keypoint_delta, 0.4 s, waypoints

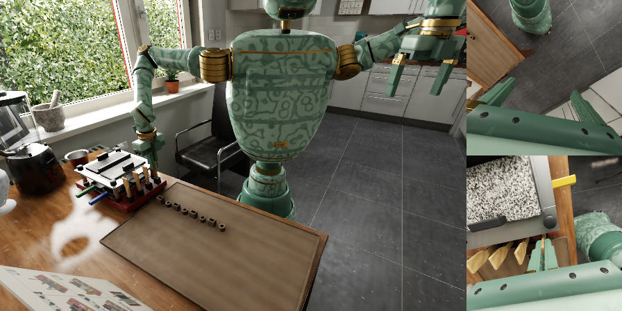R -314 480 771, 1 100 0, 49 0 87, 4. L 444 142 572, 0 100 0, 99 0 11, 110. Base. Camera 595, 0 49 87, 100 0 0

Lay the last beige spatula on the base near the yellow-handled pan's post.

R500500501493501488506501512 L500500500 B500500500
